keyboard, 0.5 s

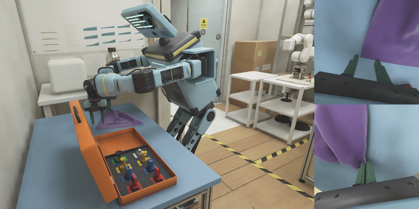R -336 464 1214, -1 100 0, -100 -1 -4, 2. L -340 448 980, 0 100 0, 99 0 11, 43. Base. Camera 1293, -1 34 94, 100 3 0

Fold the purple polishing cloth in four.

R> z3 L> d1 f24
